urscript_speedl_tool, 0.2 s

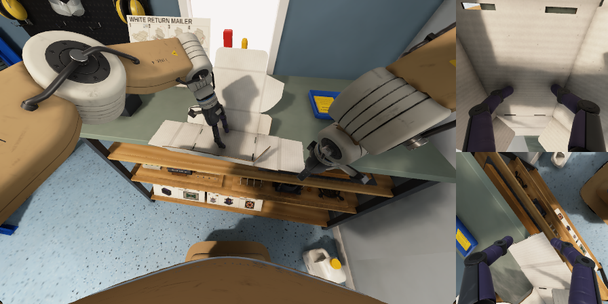R 251 384 252, 26 89 37, -71 43 -56, 64, tips 0 -41 146, 0 40 147. L -13 415 398, 31 95 -5, 15 1 99, 64, tips 0 41 146, 0 -40 146. Base. Head 0 52. Camera 434, 0 79 62, 100 0 0

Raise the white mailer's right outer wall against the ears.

speedl(in_tool([0.012, 0.046, 0.136, 0.08, 0.03, -0.02]), a=5) # right
rq_move(125) # right
set_thumb([0.000, 0.000, 0.000]) # right
set_index([0.000, 0.000, 0.000]) # right
speedl(in_tool([0.002, -0.002, -0.001, 0.00, 0.00, 0.00]), a=5) # left
rq_move(122) # left
set_thumb([0.000, 0.000, 0.000]) # left
set_index([0.000, 0.000, 0.000]) # left
set_base([0.000, 0.000, 0.00])
set_head([0.00, 0.00])
